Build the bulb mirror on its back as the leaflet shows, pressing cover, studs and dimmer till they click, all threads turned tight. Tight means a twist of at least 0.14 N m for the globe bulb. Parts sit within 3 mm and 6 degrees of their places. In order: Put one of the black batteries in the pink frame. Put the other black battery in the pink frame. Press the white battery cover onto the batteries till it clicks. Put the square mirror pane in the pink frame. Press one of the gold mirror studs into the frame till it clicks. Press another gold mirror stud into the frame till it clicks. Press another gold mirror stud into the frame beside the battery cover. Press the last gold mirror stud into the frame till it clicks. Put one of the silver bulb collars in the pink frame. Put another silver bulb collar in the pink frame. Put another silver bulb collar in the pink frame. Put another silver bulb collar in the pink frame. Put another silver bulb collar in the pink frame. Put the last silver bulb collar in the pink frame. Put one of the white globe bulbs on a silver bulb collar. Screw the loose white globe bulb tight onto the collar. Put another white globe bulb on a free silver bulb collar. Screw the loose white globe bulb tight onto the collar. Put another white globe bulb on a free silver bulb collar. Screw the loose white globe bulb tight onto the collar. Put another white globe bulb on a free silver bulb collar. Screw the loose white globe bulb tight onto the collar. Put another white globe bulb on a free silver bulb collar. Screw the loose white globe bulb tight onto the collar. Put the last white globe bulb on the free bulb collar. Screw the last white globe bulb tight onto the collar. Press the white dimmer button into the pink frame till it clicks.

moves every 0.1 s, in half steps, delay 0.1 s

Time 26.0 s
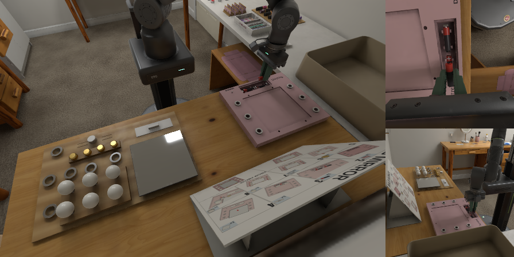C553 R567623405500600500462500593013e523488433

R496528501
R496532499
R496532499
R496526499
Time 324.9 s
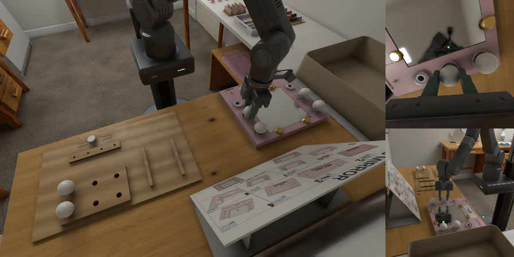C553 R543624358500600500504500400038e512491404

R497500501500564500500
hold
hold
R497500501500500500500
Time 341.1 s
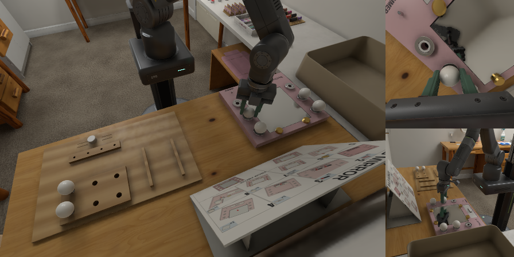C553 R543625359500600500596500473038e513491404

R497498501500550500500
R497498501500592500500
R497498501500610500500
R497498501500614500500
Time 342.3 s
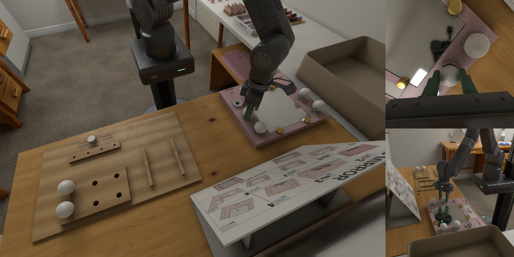C553 R543625358499600500458500409038e513491403

hold
R497498501500504500500
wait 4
R497498501500502500510
hold
hold
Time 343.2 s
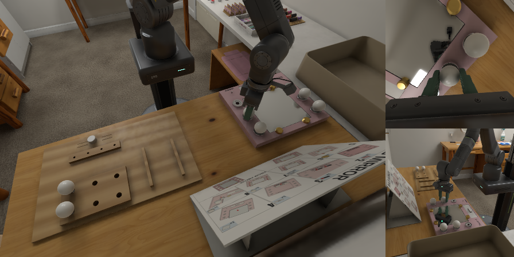C553 R543625358500600500457500409038e513491403

hold
R499488502500502500500
R499474502
R494452500500498500500
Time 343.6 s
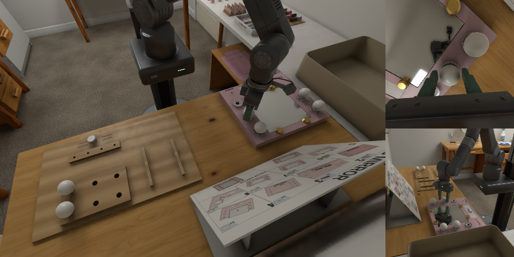C553 R543625359499600500456500410048e513491404

R489432496500496500500
R467428486500486500500
R433440468500468500500
R408456455500454500500
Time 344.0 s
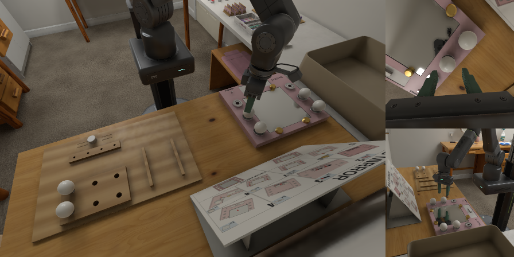C553 R540612357500600500461500408048e505484408

R396468451500448500500
R392476450500446500500
R391482449500444500500
R391490449500442500500
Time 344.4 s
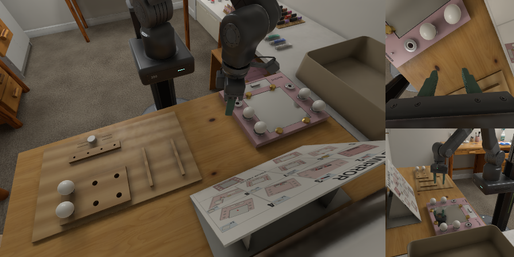C553 R518604347500600500498500400048e491479405

R391494449499438502500
R391496447499436502500
R391498447499438502500
R391500449499438502500
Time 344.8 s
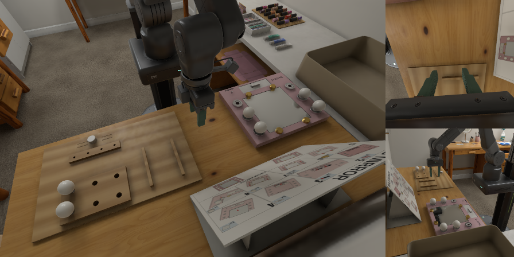C553 R494603335500600500543500410048e480478399

R391500449500438500500
R391498449500438500500
R391498449497436501500
R392498450497436501500
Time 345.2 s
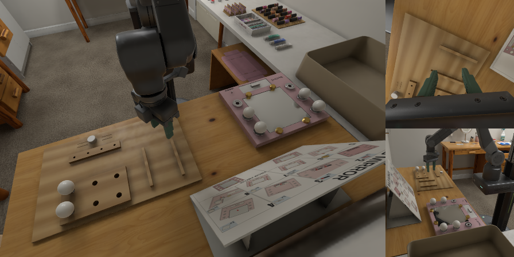C553 R470603324501600501579500439048e470481391

R392500450499438502500
R393500448499438502500
R393500448500436500500
R392502450500440500500
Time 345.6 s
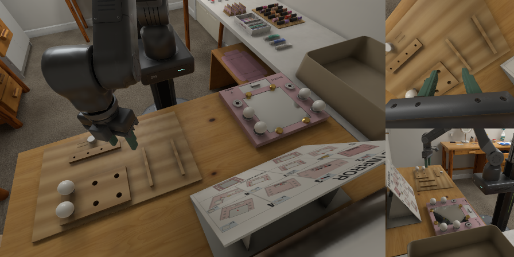C553 R446603312500600500598500483048e459485383

R392508450499444502500
R396520451499452502500
R404534454497466501500
R416542462497478501500
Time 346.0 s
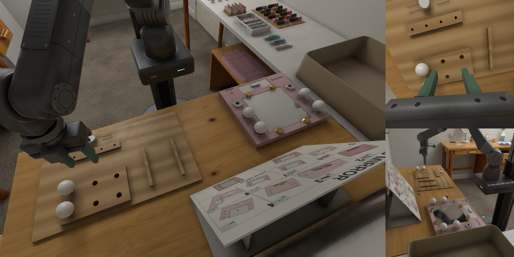C553 R422605301501600501597499525048e446494373

R434542471499488502500
R455536478
R471526486
R483514494
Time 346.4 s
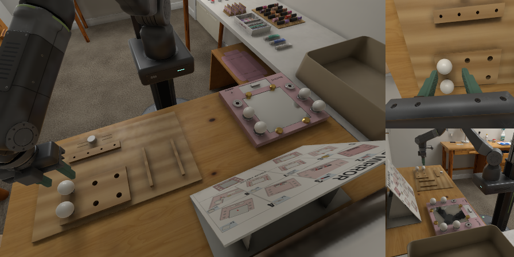C553 R406615293500600500594500535048e438506365

hold
hold
hold
hold
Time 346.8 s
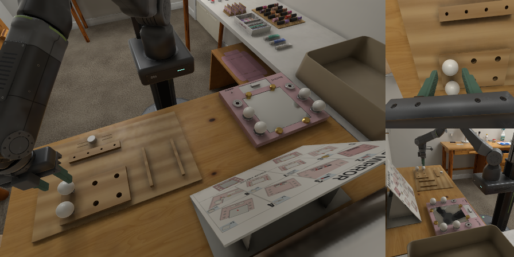C553 R404617292500600500594500535048e436508363

hold
R503498503
hold
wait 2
R502508501
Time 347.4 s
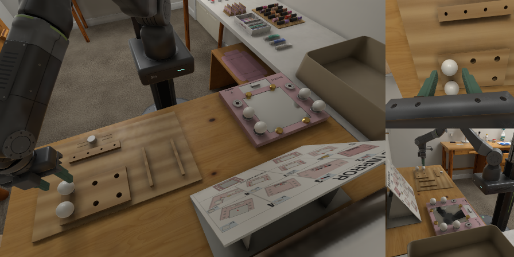C553 R404617293500600500594500535048e437507364

R502518501
R502530501
R501534503
R501532503
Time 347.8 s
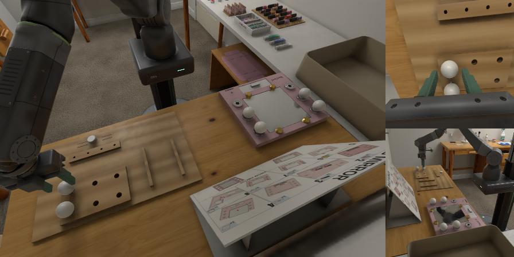C553 R404621292500600500594500535048e436510362

R499524502
R499514502
R501506503
hold
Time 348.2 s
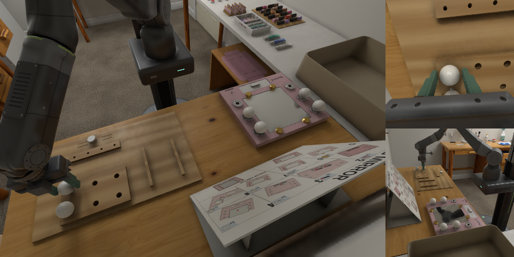C553 R404627292500600500594500535048e436513360

hold
R501498503500500500494
hold
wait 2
R499498502500500500494
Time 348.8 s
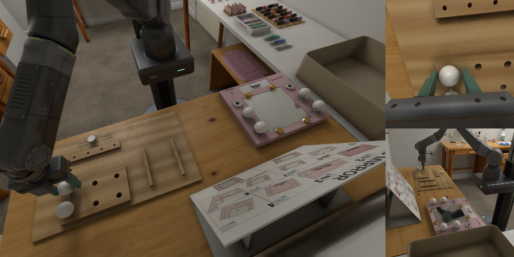C553 R404627292500600500594500535043e436513360

hold
R501498503498500499494
hold
hold
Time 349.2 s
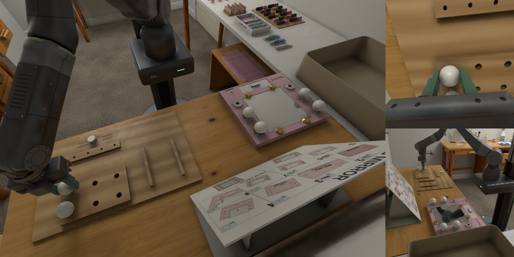C553 R404627292500600500594500535038e436513360

hold
R502480501
R502460501500498500500
R506438506500496500500
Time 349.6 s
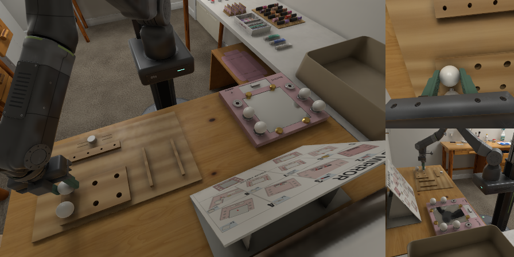C553 R404626292500600500594500535038e436512360

R519428513500490500500
R554444534500468500500
R588472552500448500500
R606484562500438500500
